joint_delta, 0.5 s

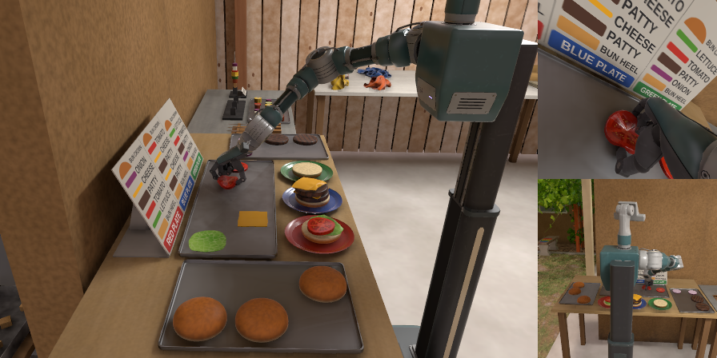R joints 71 37 -107 76 36 -47 86, 638 -197 7, -1 0 -100, 97 -25 -1, 34, tips 15 13 113, 15 79 111, 6 44 69, -10 40 61, -21 40 55. Torso joints 833. Base. Camera 517 1080 639, -1 -90 -43, -100 0 2

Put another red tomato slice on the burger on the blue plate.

R510511504518505488493485t500504498i501496498m500500495r500500497l500501496 B500500500
